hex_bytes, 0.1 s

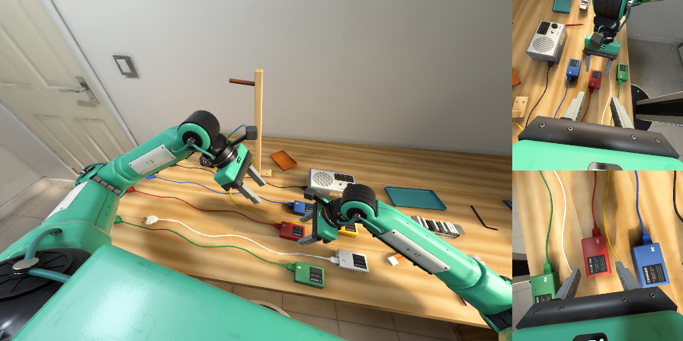R 152 528 256, -43 90 11, 25 0 97, 68. L 5 361 287, 60 78 -15, -24 0 -97, 50. Camera 571, 0 71 71, 100 0 0

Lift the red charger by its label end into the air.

7FE7F883A8008008006268008008008008008008BA
